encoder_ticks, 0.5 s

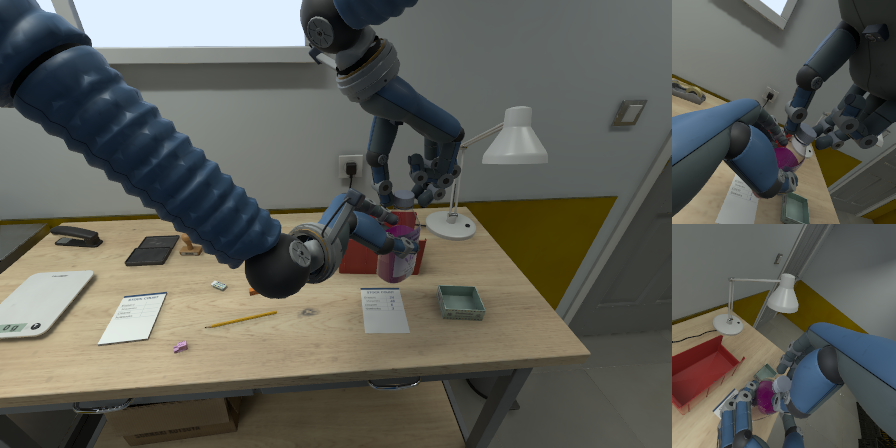R joints 146 5 39 95 -56 -88 134, 626 -178 340, 0 0 -100, 16 -99 0, 42, tips 26 40 198, 42 108 200, 11 109 200, -18 64 106. L joints 127 6 43 124 8 54 31, 622 -172 248, 22 -86 -47, -97 -25 0, 62, tips 27 -33 198, 37 -123 200, 7 -119 200, -22 -115 194. Torso joints 330. Camera 109 -7 614, 84 -7 -55, -8 -100 0
3714,2099,2495,3127,1412,1052,3578,42,26,40,198,42,108,200,11,109,200,-18,64,106,3494,2111,2543,3457,2135,2659,2400,62,27,-33,198,37,-123,200,7,-119,200,-22,-115,194,330

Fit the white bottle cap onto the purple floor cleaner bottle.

3771,2329,2545,3369,1100,1338,3150,42,27,40,198,42,108,200,11,109,200,-18,64,106,3496,2108,2544,3456,2142,2662,2401,46,31,-65,191,36,-103,196,8,-104,195,-22,-115,194,330
